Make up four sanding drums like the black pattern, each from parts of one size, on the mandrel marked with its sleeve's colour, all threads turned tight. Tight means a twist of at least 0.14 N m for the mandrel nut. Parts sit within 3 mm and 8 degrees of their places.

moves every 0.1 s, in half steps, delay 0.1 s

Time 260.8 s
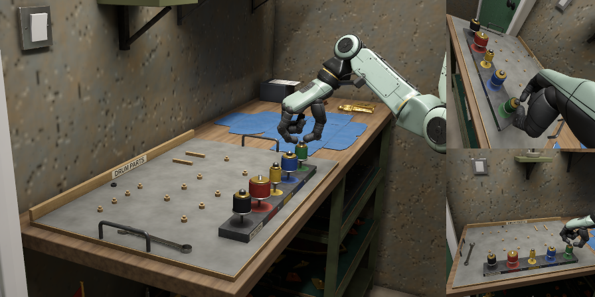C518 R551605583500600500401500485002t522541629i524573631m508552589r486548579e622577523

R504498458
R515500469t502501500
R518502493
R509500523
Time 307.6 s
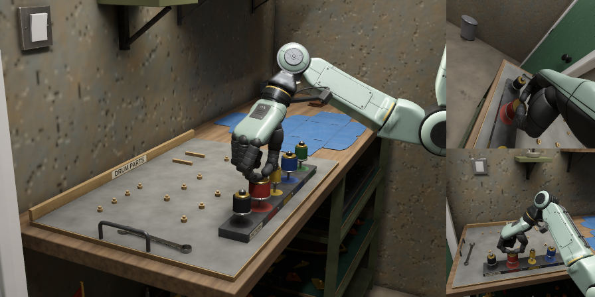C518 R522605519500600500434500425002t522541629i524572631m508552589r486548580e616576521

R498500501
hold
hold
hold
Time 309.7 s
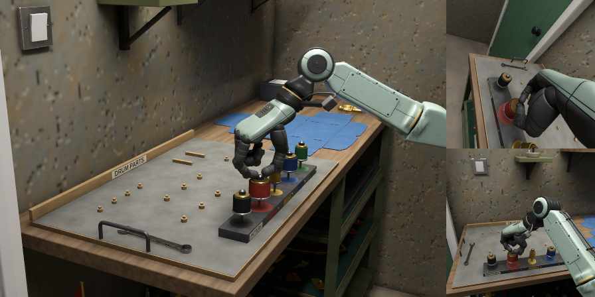C518 R521605520500600500404500471000t522542629i525568631m508552589r486548580e628577517

Rt502512494i502489494
Rm500500496r500500496
R500500500t502513494m500500496r500500497
Ri502488494m500500496r500500497
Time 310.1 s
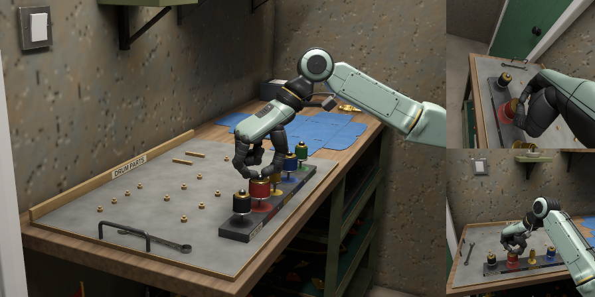C518 R521605520500600500404500471000t522542629i525568631m508552585r486548576e628577517

Rm500500496r500501497
Rm500500496r500501497
R500502500500504500500
R500502500500508500500i502488493m500500497r500501497
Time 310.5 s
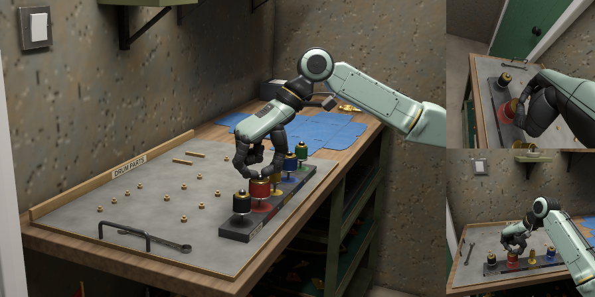C518 R521605520500600500404500471000t522542629i525568631m508552580r486549572e628577517

R500502500500510500500
R501502502500514500500m500501498r500501498
R501502502500516500500
R501502502500518500500m500502499r500502499
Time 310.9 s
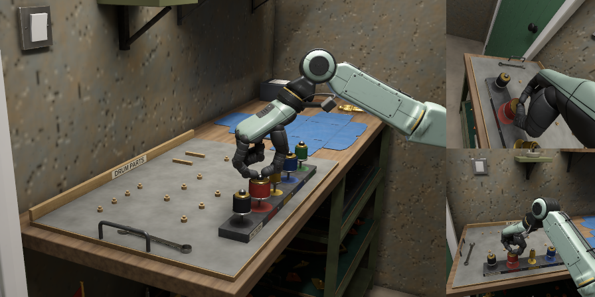C518 R521605520500600500402500479000t521542629i524568631m508553577r486550569e630577517

R501502502500522500500
R501502502500524500500
R501502502500524500500
R501502502500526500500
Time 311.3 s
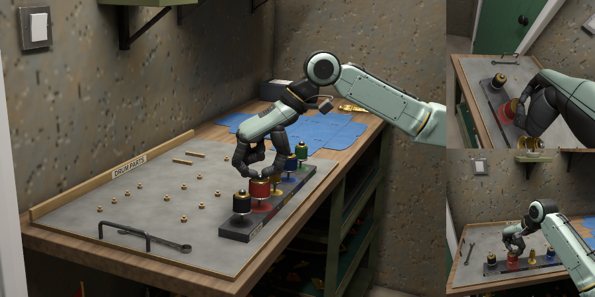C518 R522605520500600500400500494000t521542629i524568631m508554576r486552568e632577517

R501502502502526499500
R501502502500526500500
R500502500500526500500
R500502500500526500500
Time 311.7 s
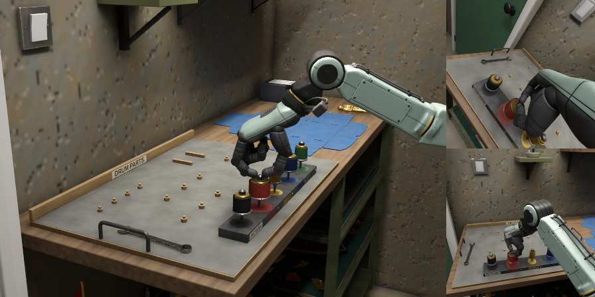C518 R522605520500600500401500514000t521542629i524568631m508554576r486552568e633576517

R500502500500524500500
R500502500500520500500
R500502500502512499500
hold
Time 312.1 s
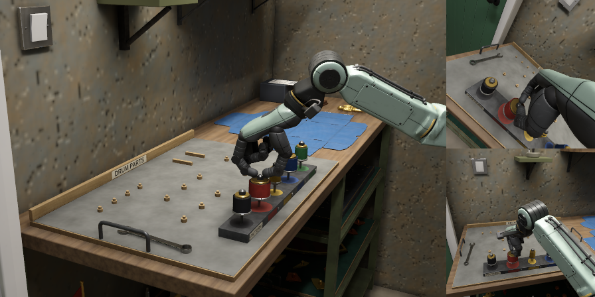C518 R522605520500600500405500531000t520542629i524568631m508554576r486552568e633576518

R500502500500502500500
hold
hold
Rt503510495i502491495
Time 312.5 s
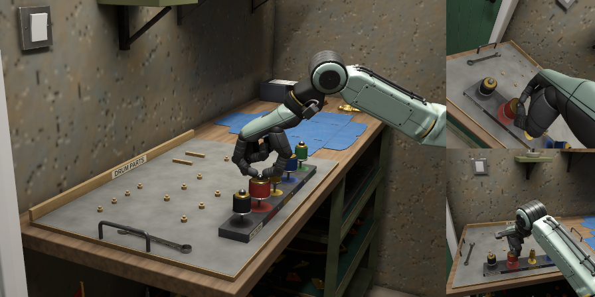C518 R522605520500600500406500533000t520542629i524568631m508554576r486552568e633577518

Rt501503499i501497499
Rt500499500i500501500
hold
Rt500498500
Ri500502500
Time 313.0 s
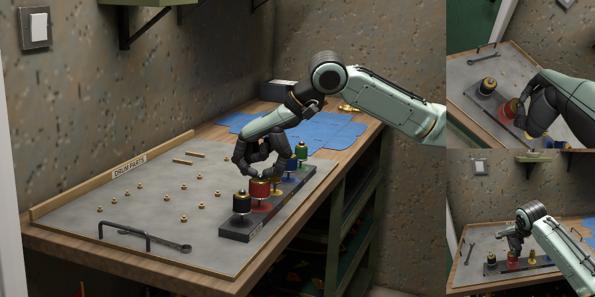C518 R522605520500600500406500533001t520541629i525569631m508554576r486552568e633577518

Rt500496500i499504500
Rt500497500
Rt501499500i499503500m500499506r500498505
Rt502501500m500498509r500497508
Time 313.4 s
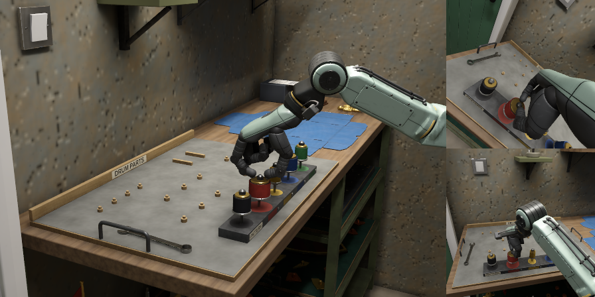C518 R522605520500600500406500533007t520538629i524573631m508554576r486552568e633577518

Rm500498509r500497508
Ri500500499m500500507r500499506
Rm500500505r500499504
hold
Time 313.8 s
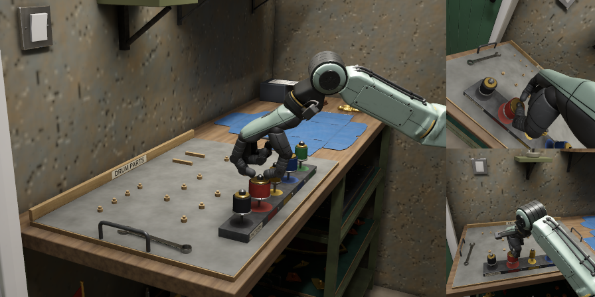C518 R522605520500600500406500533005t522539629i524574631m508552587r486549577e633577518

Rr500500502
R500496500t500498499i500502500
R500480500t500495499i499505500
R497462500t500492500i499508500
R486446502t500490500i498510500
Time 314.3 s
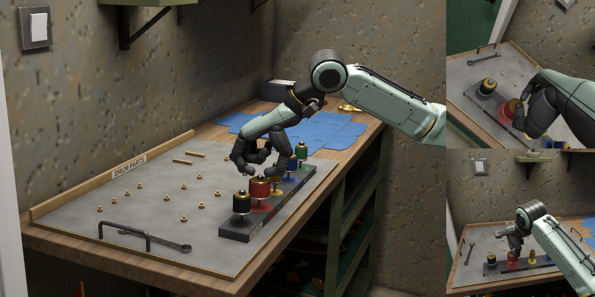C518 R522603520500600500406500533008t522537628i524576630m508552589r486549580e633577518

R469436503t500492500i499507500
R450444506
R438458508
R448472507i500501500
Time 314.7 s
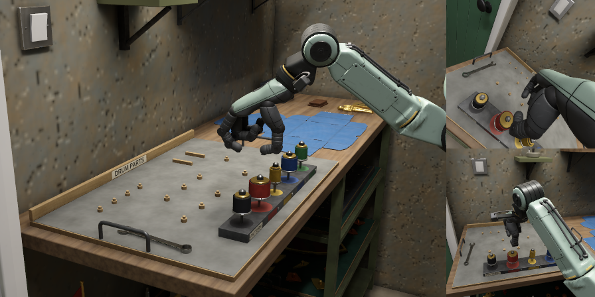C518 R516591521500600500406500533022t522527628i522585630m508552589r486549580e620577518

R467482504
R486492502
hold
R500500500
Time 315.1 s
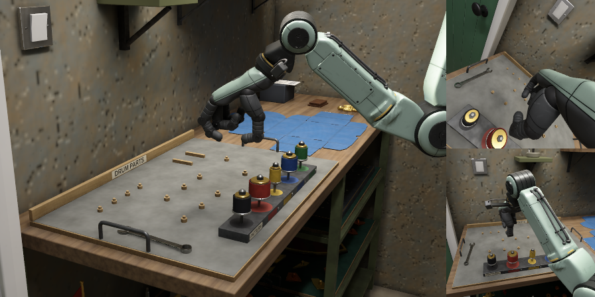C518 R507586522500600500406500533023t522527628i522586631m508552589r486549580e609576518

hold
hold
hold
hold
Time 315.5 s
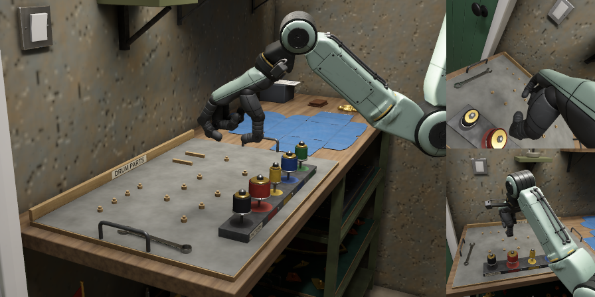C518 R507586522500600500406500533023t522527628i522586631m508552589r486549580e609576518

hold
hold
hold
hold
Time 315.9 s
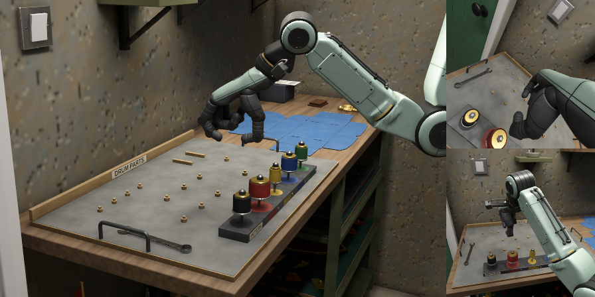C518 R507586522500600500406500533023t522527628i522586631m508552589r486549580e609576518

hold
hold
hold
hold
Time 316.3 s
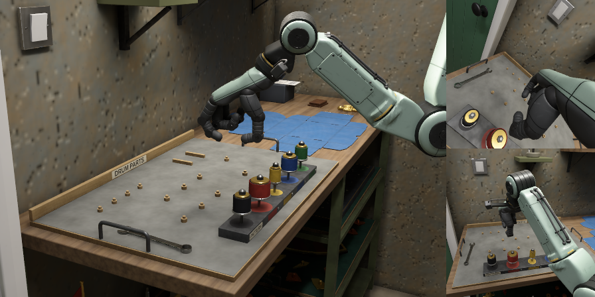C518 R507586522500600500406500533023t522527628i522586631m508552589r486549580e609576518

done
